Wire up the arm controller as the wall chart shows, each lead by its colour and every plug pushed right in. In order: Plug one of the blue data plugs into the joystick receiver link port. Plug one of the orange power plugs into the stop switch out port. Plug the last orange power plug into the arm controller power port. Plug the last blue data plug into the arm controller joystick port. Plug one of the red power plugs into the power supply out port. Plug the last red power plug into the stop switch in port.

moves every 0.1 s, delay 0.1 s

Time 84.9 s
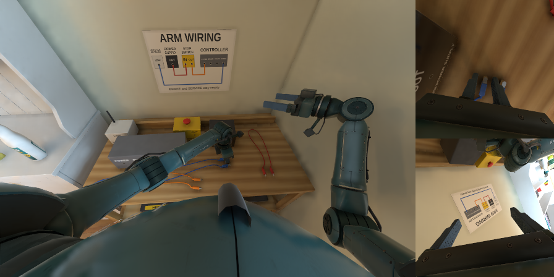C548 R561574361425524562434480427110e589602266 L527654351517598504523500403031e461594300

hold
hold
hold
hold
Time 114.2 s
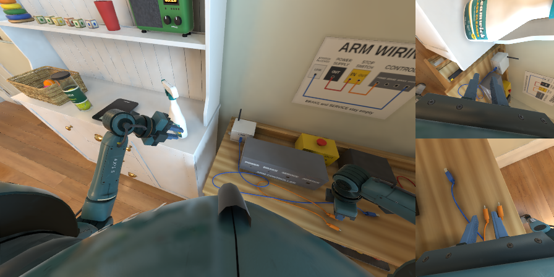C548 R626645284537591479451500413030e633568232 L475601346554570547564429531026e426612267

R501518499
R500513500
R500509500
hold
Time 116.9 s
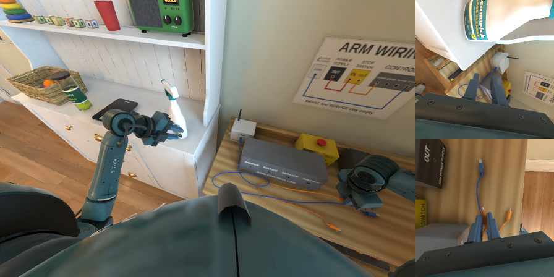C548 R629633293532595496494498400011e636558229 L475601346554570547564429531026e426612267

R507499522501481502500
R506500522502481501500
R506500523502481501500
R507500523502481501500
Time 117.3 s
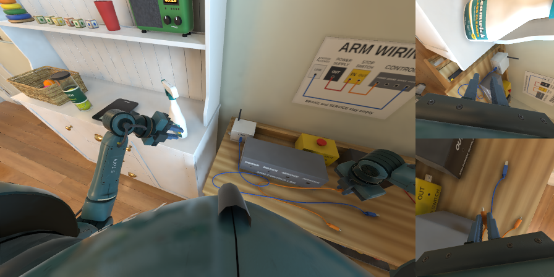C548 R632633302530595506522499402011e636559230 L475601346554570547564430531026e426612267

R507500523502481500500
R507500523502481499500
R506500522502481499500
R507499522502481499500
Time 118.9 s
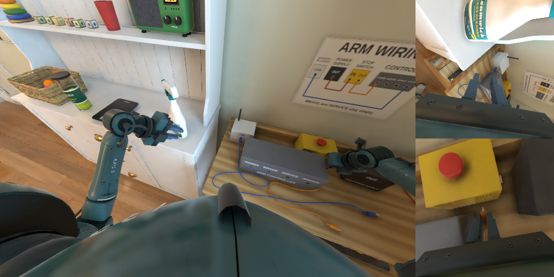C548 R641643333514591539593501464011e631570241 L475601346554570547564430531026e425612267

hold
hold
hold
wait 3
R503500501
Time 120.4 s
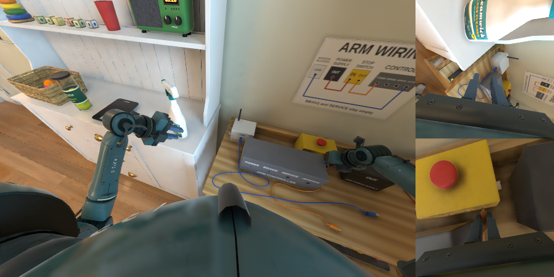C548 R645645337515591539594500465011e629573245 L475601346554570547564429531026e426612267

R505500511
R505500511
R505500512
hold
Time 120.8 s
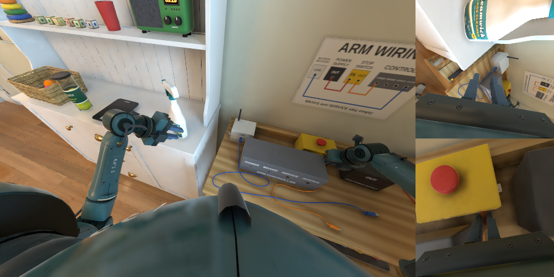C548 R646645339515591538594500465011e628574247 L475601346554570548564429531026e426612267

hold
hold
R502500503e503495498
R501500499e504494494
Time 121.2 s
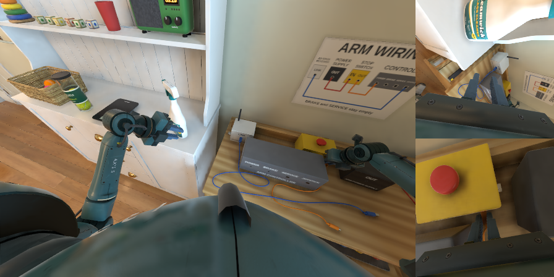C548 R646645339515591538594499465011e628574248 L475601346554569548564429531026e426612267

R500500499
hold
hold
R500499499500500500516
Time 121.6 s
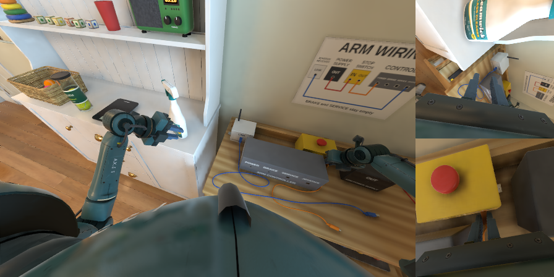C548 R645645338515590540594499465011e629573246 L475601346554570547564430531026e426612267

hold
hold
hold
R499498500
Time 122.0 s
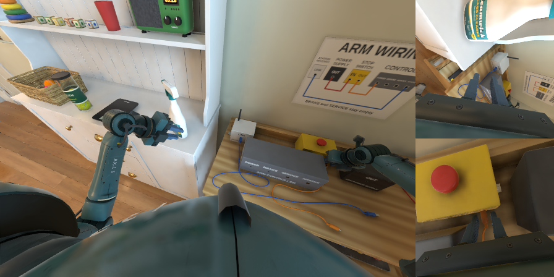C548 R646645338515590540594499465027e629572245 L475601346554570547564430531026e426612267

R499494499
R500485499
R500476498
R500467498
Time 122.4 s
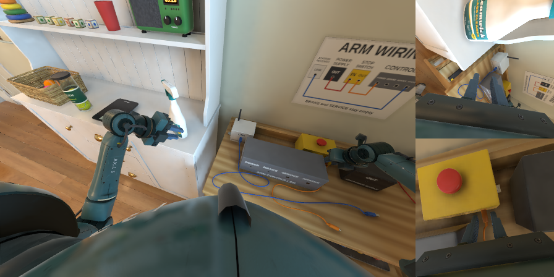C548 R645641338515590540594499465027e630571245 L475601346554570547564430531026e426612266

R499462497
R499465498
R500474498
R500486499
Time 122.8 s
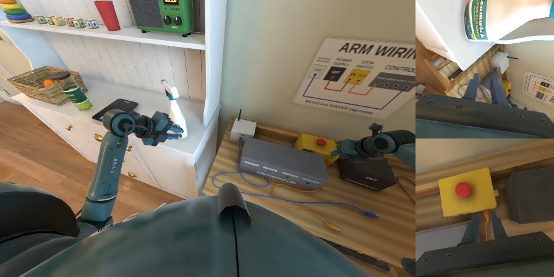C548 R645626337515590540594500465027e633565241 L475601346554570547564429531026e426612267

R500494500
hold
hold
hold
B499499500
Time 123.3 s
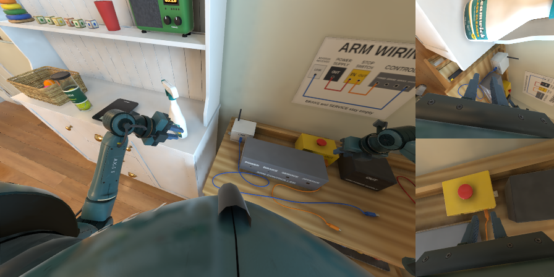C548 R645624337515590540594500465027e633563241 L475601346554570547564430531026e426612266

B498496500
B496491500
B494485500
B491480500
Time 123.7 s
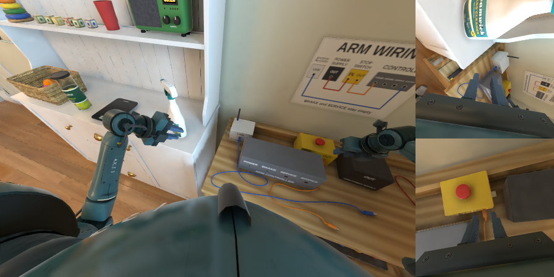C548 R645623337515590540594499465027e633563241 L475602346554570547564429531026e425612267

B489475499
B487472499
B486469499
B485466500
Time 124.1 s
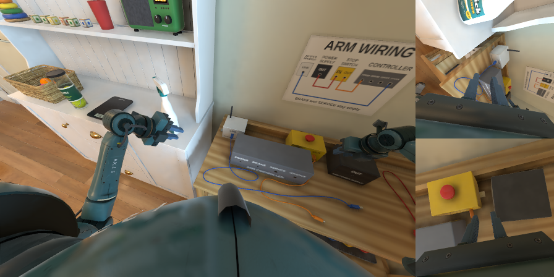C548 R645624337515591540594500465027e632563242 L475601346554570547564429531026e424612267

B484464500
B483462500
B482461499
B482461499
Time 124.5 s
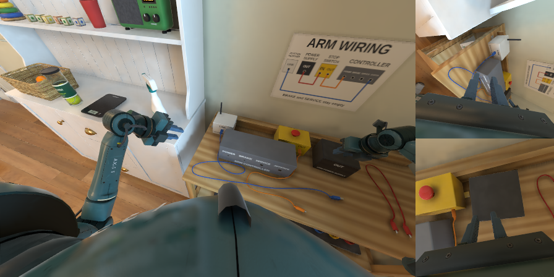C548 R645624337515590540594500465027e632563242 L475601346554570547564429531026e424612268

B483462499
B484464500
B485466500
B486469499
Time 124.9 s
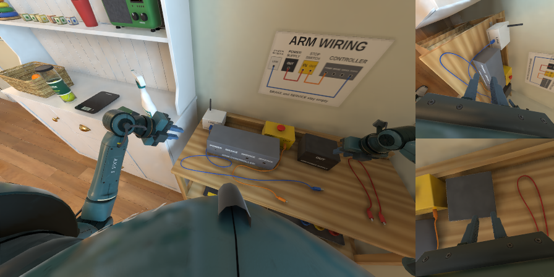C548 R645624337515590540594500465027e632563242 L475601346554570547564430531026e424612268

B487472499
B489476500
B491480500
B493484500
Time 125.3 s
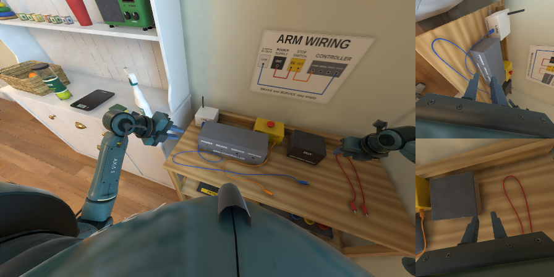C548 R645624337515590540594500465027e632563242 L475601346554570547564430531026e424612267

B495490500
B498495500
R499500500
hold
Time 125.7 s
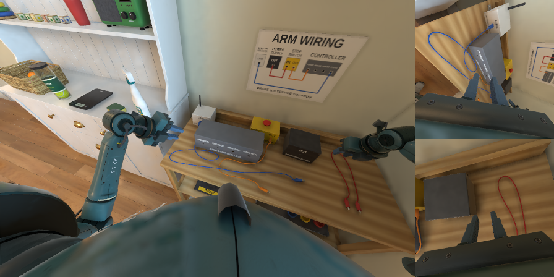C548 R645624337515590540594500465027e633563241 L475601346554570548564430531026e425612267

hold
hold
L503501499501502501504
L508504497502505502500
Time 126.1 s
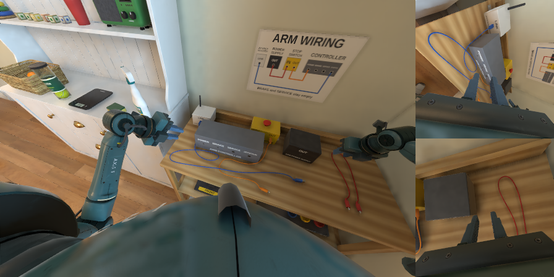C548 R645624337515590540594500465027e633563241 L475601346554570547564430531027e426612267

L515507494503510504500
L520510492504514506500
L523511491505517507500
L524512490506518507500
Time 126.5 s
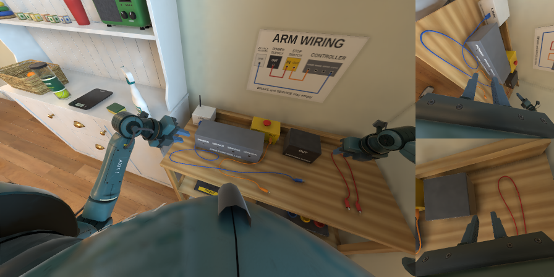C548 R645624337515590540594500465027e633563241 L482605344556571542572433517030e425612267

L525512490506518507500
L525512490505518508500
L525511490506518507500
L525511490506518506500
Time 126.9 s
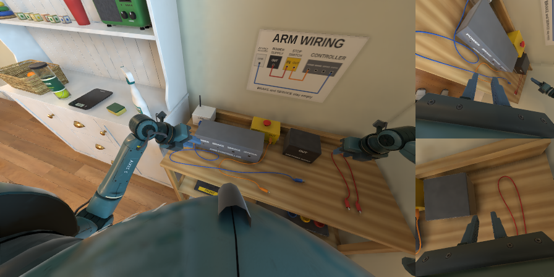C548 R645624337515590540594500465027e633563241 L492610339558575533580441491030e425611270

L525512490506518505500
L525512490506518505500
L525512490506518505500e509500507
L526511491506518504500
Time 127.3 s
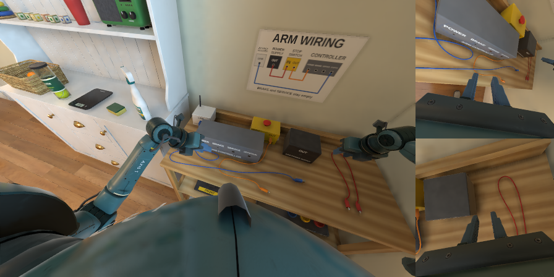C548 R645624337515590540594500465027e633563241 L502615335560577524579449465030e426610273

L525511491506519503500
L525511490506519503500
L525512490506519503500
L525512490506518503500
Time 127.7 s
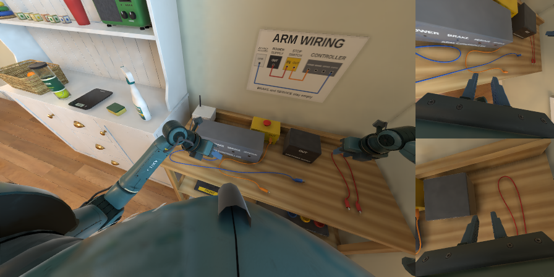C548 R645624337515590540594500465027e633563241 L513620331561578514568457441030e430609277

L524512491506518503500
L525511490507519502500
L525511490507519500500
L525511490506518500500
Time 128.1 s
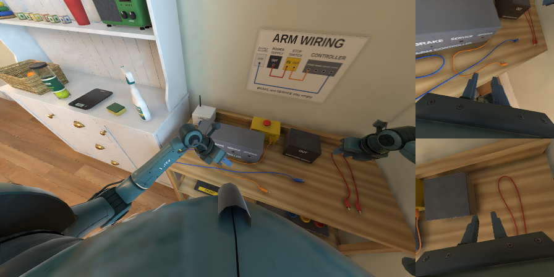C548 R645624337515591540594500465027e633563241 L524624327561579505551466421030e434608282

L525511491506519500500
L525511491506519500500
L524512491506519500500e517498507
L524511490506518499500
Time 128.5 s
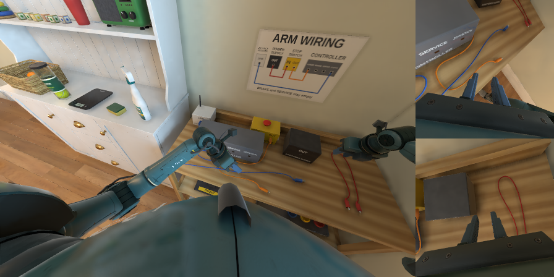C548 R645624337515591540594500465027e633563241 L534629323561579495527474407030e440606286

L525511490507519498500
L525511491507519498500
L525511491506518498500
L524511490506518497500
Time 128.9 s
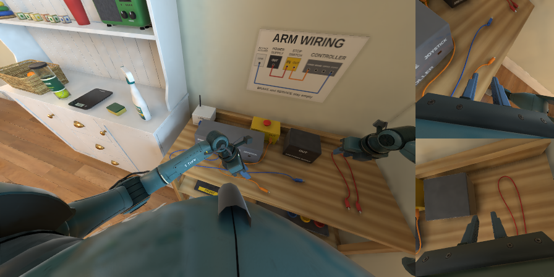C548 R645624337515590540594500465027e633563241 L545634319560579486500483402030e448605289

L524511490506518496500
L524511491506519496500
L524510491506518496500
L523510491506517496500
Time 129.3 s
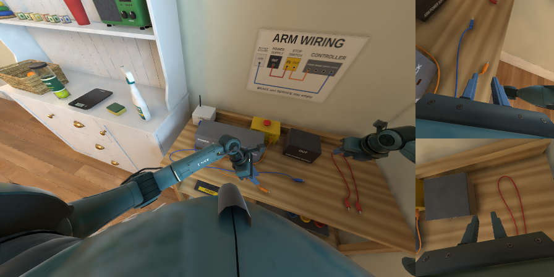C548 R645624337515590540594500465027e633563241 L555639315559577476473491404030e456602291

L520509493505515497500
L516508494504512498500
L511505496503508498500
L506503497502505499500
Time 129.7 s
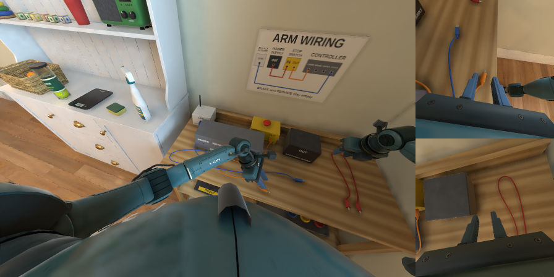C548 R645624337515590540594500465027e633563241 L563642312556577470454499411030e465599293

hold
L501500500500501500500
hold
hold
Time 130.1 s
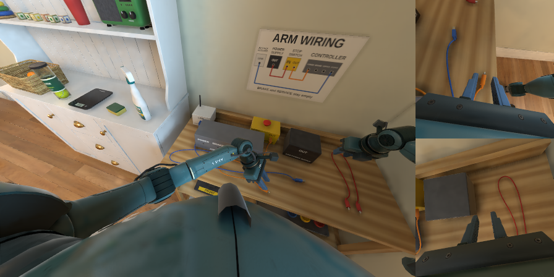C548 R645624337515590540594500465027e633563241 L564643312556577469451500413030e467598293

hold
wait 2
L501506498
L503513497
L504518496
